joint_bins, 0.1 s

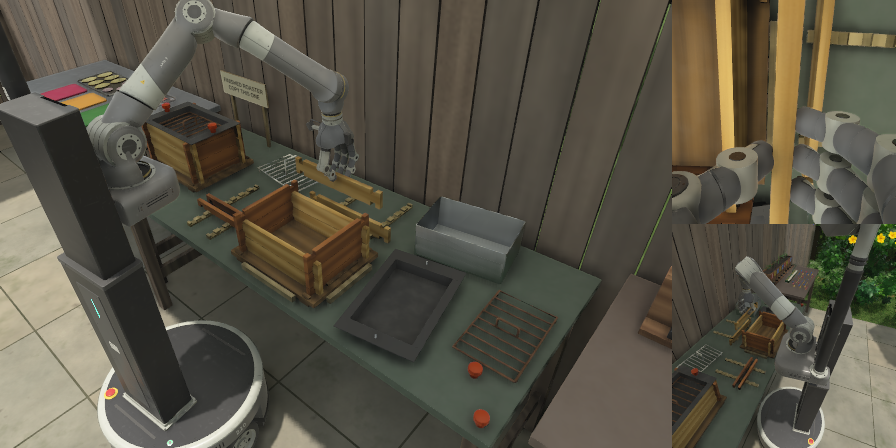R joints 4 48 -52 94 26 68 -82, 521 -373 241, 3 -1 -100, 99 -11 3, 9, tips 0 -18 175, 30 14 177, 0 14 178, -30 14 178. Torso joints 827. Base. Camera -533 -1165 1016, 64 49 -59, 58 -81 -4

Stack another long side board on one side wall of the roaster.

127 121 125 139 129 124 122 0 128 128 128 128 128 128 128 128 128 128 128 128 128 128 128 128
